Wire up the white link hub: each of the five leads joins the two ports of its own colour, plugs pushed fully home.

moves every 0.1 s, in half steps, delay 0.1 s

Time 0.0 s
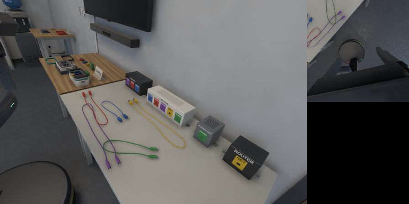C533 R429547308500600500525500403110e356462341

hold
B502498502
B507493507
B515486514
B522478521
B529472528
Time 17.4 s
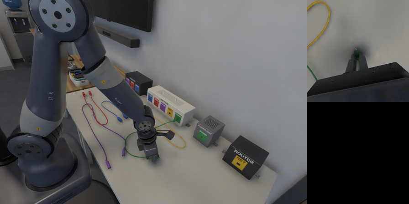C533 R515635346524597505519500402012e459507335

R538448507500494500500
R556442509500486500500
R580454516500474500500
R600472522500464500500
R612486522500458500500
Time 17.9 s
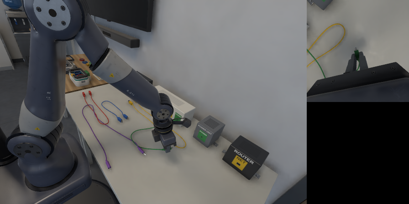C533 R531623350522597508534500406012e457506334

R608492522500456498500
R596498524500462498500
R579504528500472498500
R565514531500484498500
R553520533500492498500
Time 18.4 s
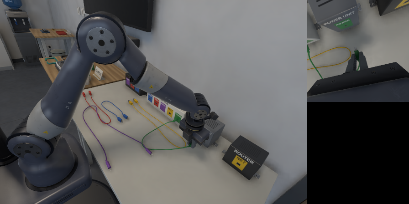C533 R557622357518597515563500422012e476517336

R537520527
R524514518
R512506508
hold
R498498500
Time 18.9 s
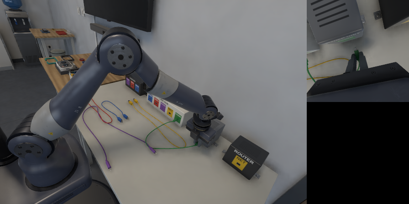C533 R565627363519597515565500424012e484524340

hold
hold
hold
R500500508
R500500518
R500502522
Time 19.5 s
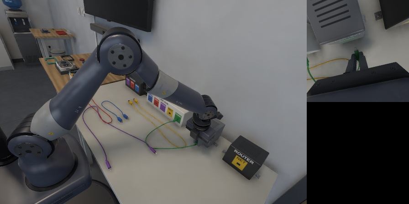C533 R565627364519597515564500424012e484524340

R500500518
R504500512
R506500510
R506500508
R506498506502500500500
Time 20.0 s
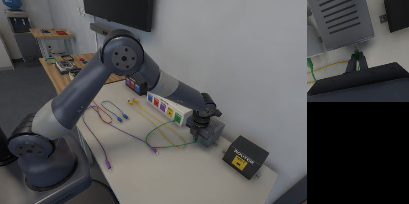C533 R566627368519597515564499424012e485526342

R508498506
R508498506
R508498508
R510498508502500498500
R510496510
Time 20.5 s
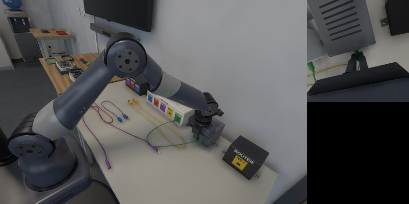C533 R568627370519597516564500423012e487527343

R514496512502500496500
R516496514504500494500
R518496516
R518496516504500494500
R522496520
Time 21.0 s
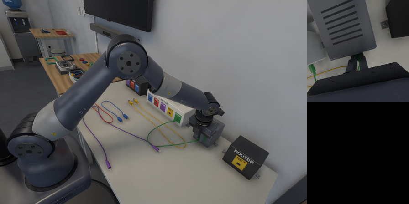C533 R570627371519597516564500423012e488529344

hold
hold
R512498510504500494500
R504498502500500498513
R500498500500500500500
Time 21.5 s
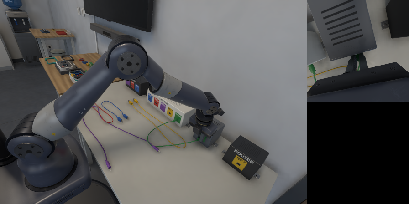C533 R570627371518597515564500424012e488529344

hold
hold
R498494496
R490480492
R478464484
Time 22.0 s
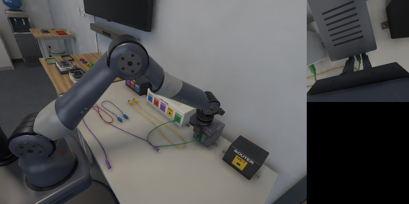C533 R570627371518597515564500424025e488529344

R459456469
R437458465500494500505
R418470504498478498500
R409486552498464498500
R404496580496456498500
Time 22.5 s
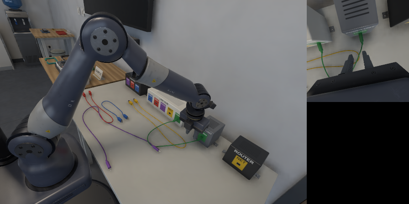C533 R554617369518597517572499431030e476517340

R406498588496452496500
R408498590498450496500
R406498594500450496500
R406498592500450496500
R406498592498450496500
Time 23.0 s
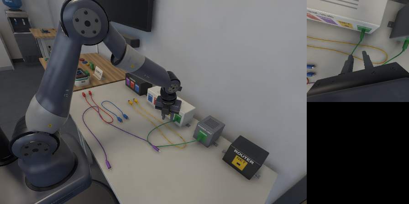C533 R528617393513597522595494470030e462511347

R408500590500452498500
R408498590500452496500
R408498588500452496500
R408498588502452496500
R410500588502452498500
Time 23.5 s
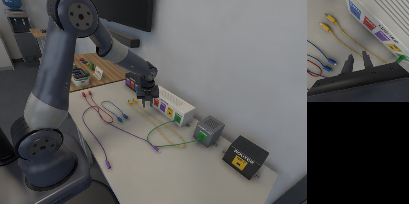C533 R502617418506597525598490517030e453509355

R410500588502452498500
R414500582504456496500
R425504575504460496500
R447526555504470496500
R469544537504482496500
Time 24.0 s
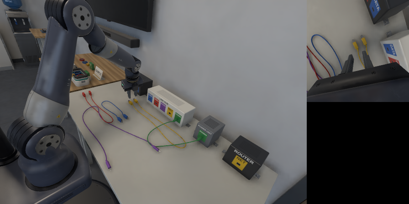C533 R480618440499596527582486555030e446511365

R490542518504492496500
R500530506
R502516500
R502504498502500500500
R500500496
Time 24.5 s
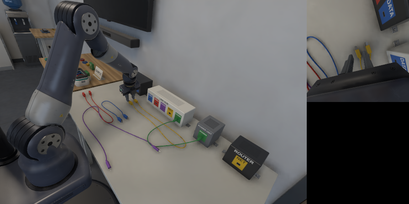C533 R477627444499596529579483559030e448515372

hold
hold
hold
R498506496500496500490
R494514494500492500500
R494516494500490500500
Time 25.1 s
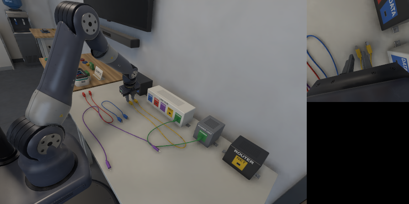C533 R477628444498595530577482561021e448515372

R494514494500492500500
R498514496
R500516500
R504510502504500494500
R508504504508500490500
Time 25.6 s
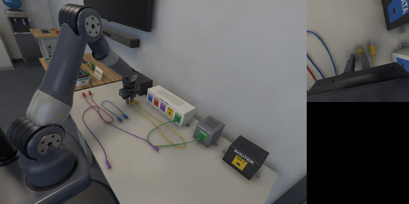C533 R476632443498595530574482564019e449516374

R508504506510500488500
R510504506510500488500
R510506506510500488500
R508506506510500490500
R506510506506500494500
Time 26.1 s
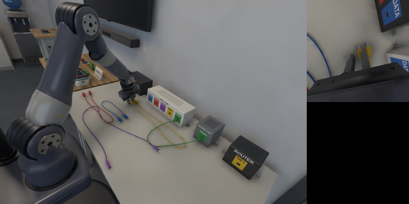C533 R478632445508592539572467562020e448515373

R506512504502500498495
hold
hold
hold
R496514498496500504500
R498518498486500514500
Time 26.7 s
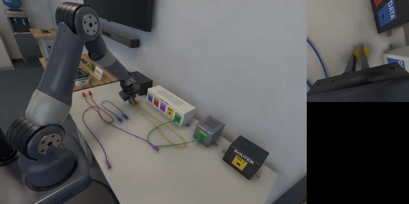C533 R480632446511590542570463561016e448515373

R498522498477500526500
R498526498473500531500
R494526494471498533500
R498516498477500528500
R500508500486500518492
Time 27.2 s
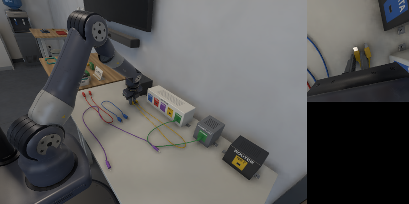C533 R480635446492597525575489565016e453521378

R500506500494500508492
R500504500498500502492
hold
hold
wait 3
R500484490
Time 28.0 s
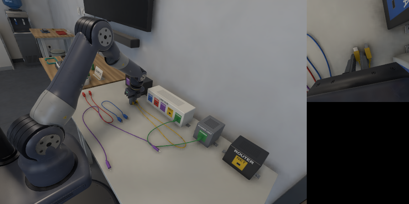C533 R480636446484597518576500566015e456524381

R502464478500502500500
R509444462502510500500
R521438448500524500500
R541454437500546500500
R557478429500566500500
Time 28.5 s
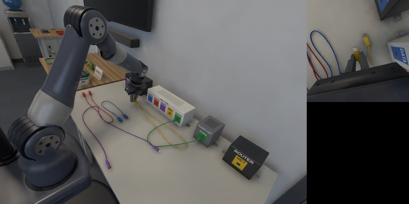C533 R483624438487597520584500555015e453517372

R568490423500578500500
R572492421500582500500
R574494419500582500500
R572496419500582500500
R572494419500582500500
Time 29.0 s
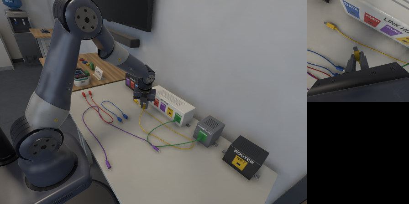C533 R502622417504597524599500483015e454510359

R570496423498578500500
R565498435498570500500
R561504451500558500500
R558514483500538500500
R554522511500520500500
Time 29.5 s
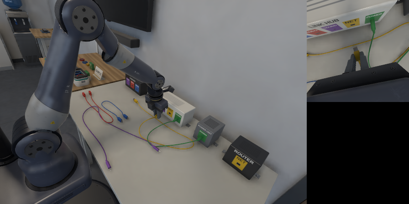C533 R521622400517597517569500427015e458510353

R540522521
R524516518500502498500
R512508510
hold
hold
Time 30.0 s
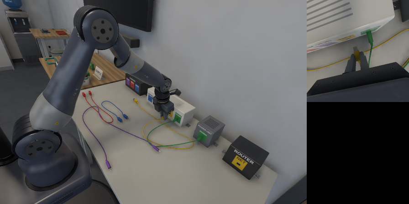C533 R529627404519597515564500423015e465515358

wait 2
R500500508
R502502518
R504502520
R504502518
R506500514
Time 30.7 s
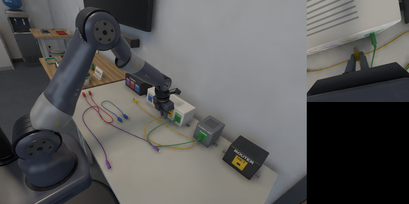C533 R529627408519597516564500423015e466517359

R508500510
R508498506
R508500506
R508500506
R508498506
